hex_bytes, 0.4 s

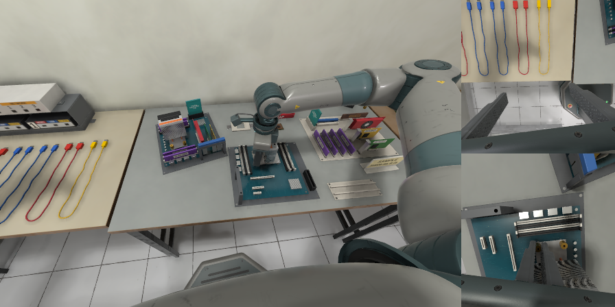R 98 521 375, 0 100 0, 17 0 99, 11. L -555 254 191, 0 100 0, 97 0 23, 128. Base. Head -12 52. Camera 561, 0 79 62, 100 0 0

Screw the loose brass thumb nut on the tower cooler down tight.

7F97FE7FF80080080FCB1800800800800800800000800800800800800
